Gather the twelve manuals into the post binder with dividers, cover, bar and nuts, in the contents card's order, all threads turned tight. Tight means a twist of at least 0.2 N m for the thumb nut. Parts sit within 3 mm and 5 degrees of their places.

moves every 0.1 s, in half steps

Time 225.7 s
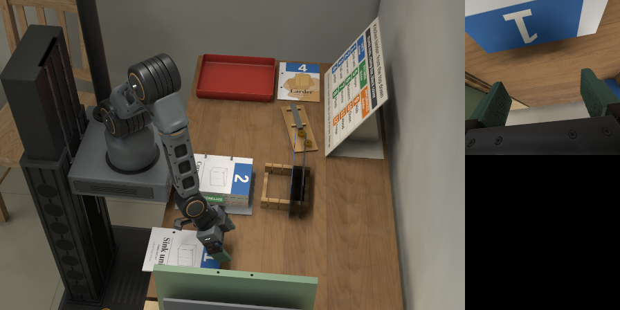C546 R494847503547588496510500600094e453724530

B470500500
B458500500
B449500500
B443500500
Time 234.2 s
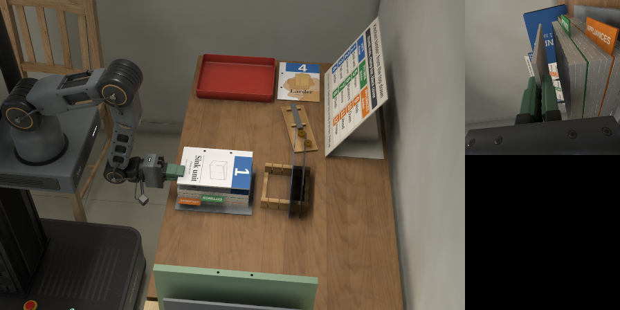C546 R463838560600500491500600500004e427754562

R501500506
hold
R501500498498502499500
hold
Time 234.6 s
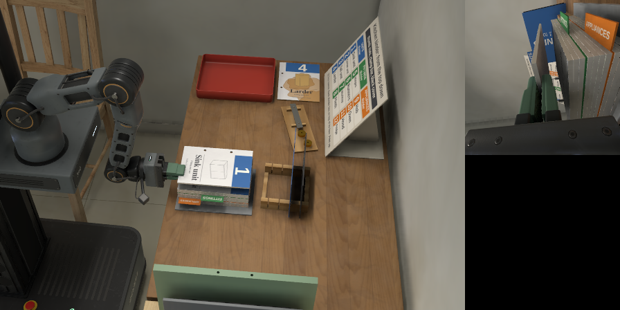C546 R463838561600500491500600500004e427754563

hold
R499504497496498500500
R499510497490498501500
R499512497487498501500
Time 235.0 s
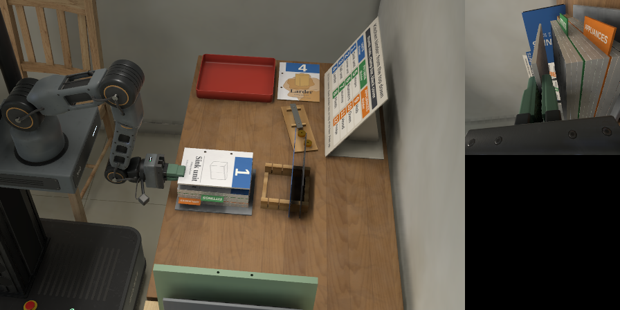C546 R463839560600500491500600496004e427755562

R500512500487500501500
R500508500492500502500
hold
hold
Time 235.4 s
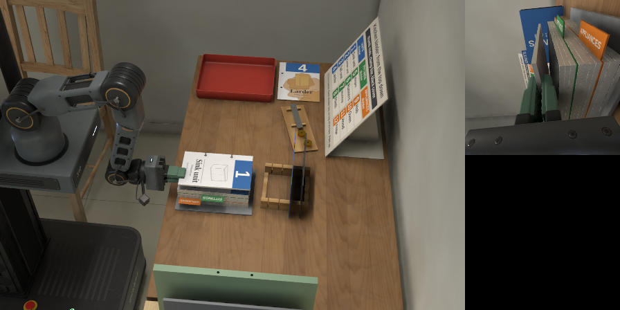C546 R463841561600501492498599490004e428757562

hold
R502498501
hold
R502500501
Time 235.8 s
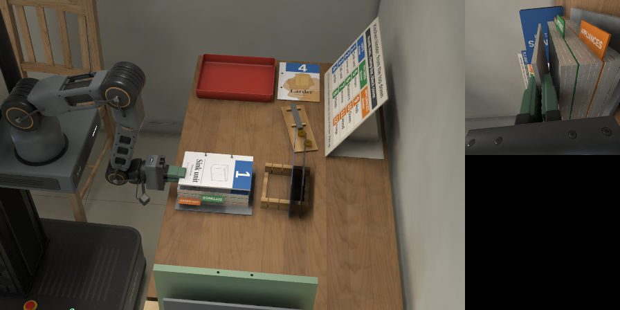C546 R464841561600501492498599490004e428756562

R501500503
R499500502
R497498501
R497498498
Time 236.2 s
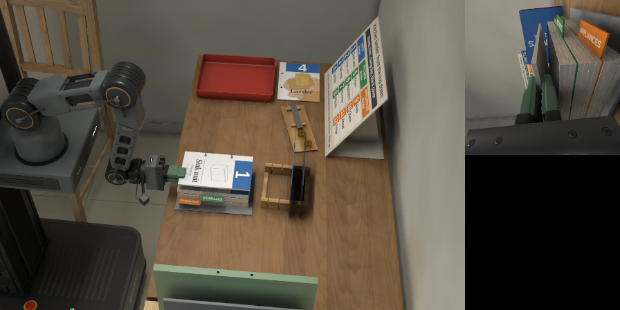C546 R463841561600501492498599490004e428757562

hold
R499500497
R500500496
R502500497
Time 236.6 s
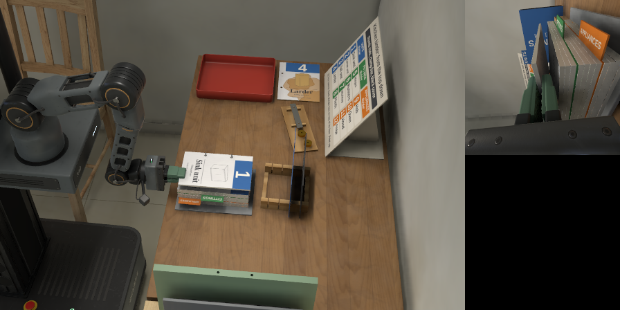C546 R463841561600501492498599490004e428757562

hold
R503498499
R503498502
R502498501
R498500499
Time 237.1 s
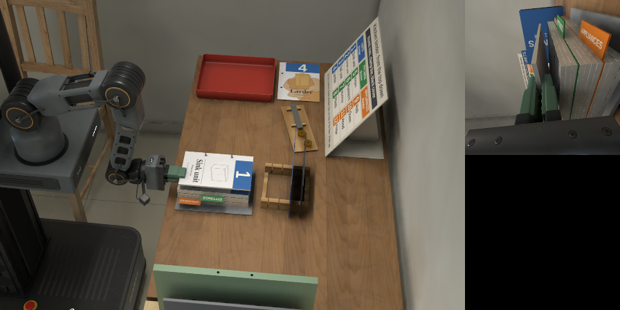C546 R464841561600501492498599490004e428756562

hold
hold
hold
R498500499506500499500
R498502499511502502500
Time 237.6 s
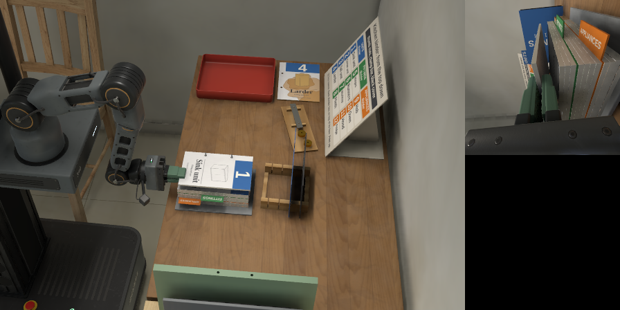C546 R463841561600501492498600491004e428757562

R498502499515502503500
R498502499514502504510
R499502497508500503508
hold
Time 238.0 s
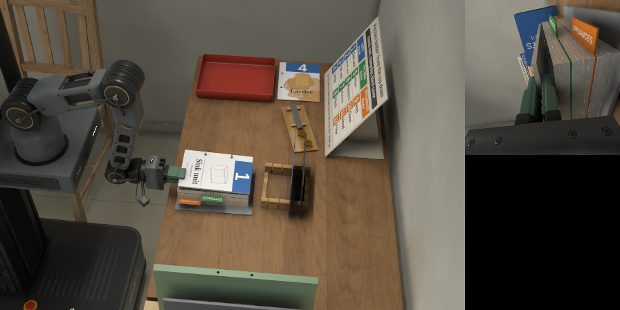C546 R463841560600505492495600499004e427755562

hold
R497500501
R493500500
R484498502
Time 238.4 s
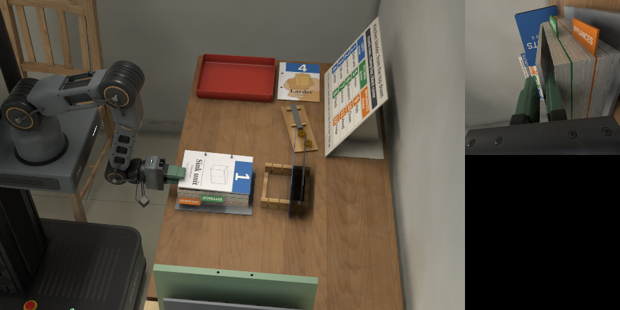C546 R463841560600505492495600500012e427755562

R475496503
R469498504
R470500502
R480498501
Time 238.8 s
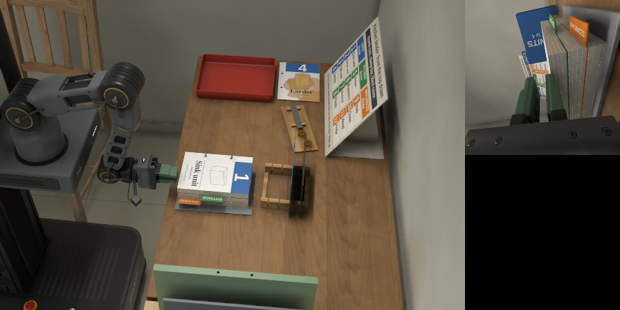C546 R457841561600505491495600500012e427756561

R490488501
R499474497498498499500
R508458484490492493500
R517442463479484489503
